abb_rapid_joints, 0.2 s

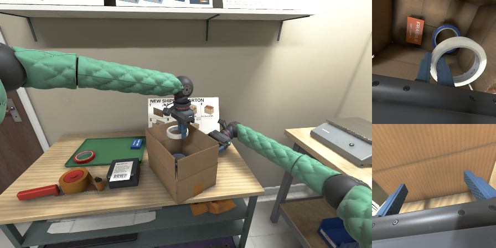R joints 67 30 -68 66 146 -93 90, 861 -83 98, -56 80 -20, 82 57 0, 108. L joints 114 25 -114 95 111 -76 7, 805 27 203, -1 1 -100, 82 57 0, 13. Torso joints 603. Base. Camera 158 -1 573, 90 2 -44, 2 -100 0
T_ROB_R: MoveAbsJ [67.4,29.9,-68.1,65.6,146.1,-93.0,89.6], vmax, fine, tool0;
T_ROB_R: g_MoveTo 108.1;
T_ROB_L: MoveAbsJ [114.3,25.4,-113.8,94.8,110.9,-76.3,7.4], vmax, fine, tool0;
T_ROB_L: g_MoveTo 12.7;
Set_torso [602.8];
Set_base [0.0,0.0,0.0];

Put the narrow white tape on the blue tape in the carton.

T_ROB_R: MoveAbsJ [67.4,29.9,-68.0,65.6,146.1,-93.0,89.7], vmax, fine, tool0;
T_ROB_L: MoveAbsJ [111.2,25.0,-115.7,95.5,107.9,-72.6,8.5], vmax, fine, tool0;
T_ROB_L: g_MoveTo 7.9;
